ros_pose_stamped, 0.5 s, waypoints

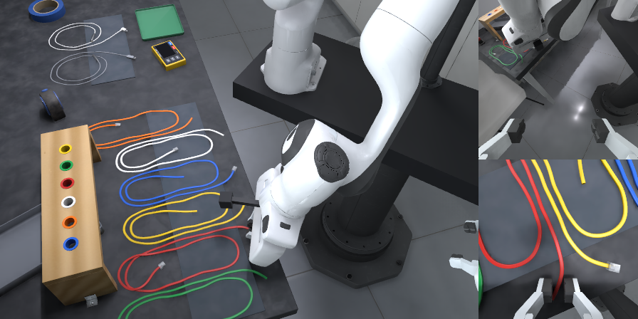R 582 -176 795, 19 -40 -90, -90 -43 0, 14. L 479 186 934, 4 -81 -59, -98 9 -19, 80. Camera 959 20 1579, -52 -32 -79, -53 85 1
right_pose: {position: {x: 0.5815, y: -0.1761, z: 0.7951}, orientation: {x: 0.824, y: -0.520, z: 0.190, w: 0.120}}
right_gripper: {position: 0.0135}
left_pose: {position: {x: 0.4790, y: 0.1860, z: 0.9338}, orientation: {x: 0.567, y: -0.687, z: 0.364, w: 0.272}}
left_gripper: {position: 0.0800}

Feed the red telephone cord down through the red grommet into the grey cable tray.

right_pose: {position: {x: 0.5802, y: -0.1749, z: 0.7963}, orientation: {x: 0.824, y: -0.520, z: 0.191, w: 0.120}}
right_gripper: {position: 0.0000}
left_pose: {position: {x: 0.4791, y: 0.1862, z: 0.9338}, orientation: {x: 0.567, y: -0.687, z: 0.364, w: 0.272}}
